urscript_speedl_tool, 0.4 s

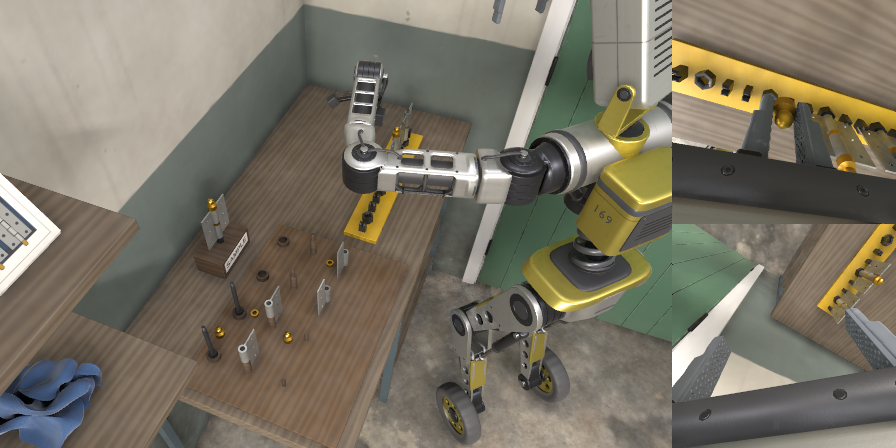R 420 605 1158, 0 100 0, -92 0 -40, 110. L 78 917 1062, 0 100 0, 28 0 96, 20. Base. Camera 1082, 0 76 65, 100 0 0

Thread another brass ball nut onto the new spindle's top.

speedl(in_tool([0.000, 0.000, 0.000, 0.00, 0.00, 0.00]), a=5) # right
rq_move(0) # right
speedl(in_tool([-0.096, 0.222, -0.073, 0.00, -0.01, -1.34]), a=5) # left
rq_move(255) # left
set_base([0.000, 0.000, 0.000])
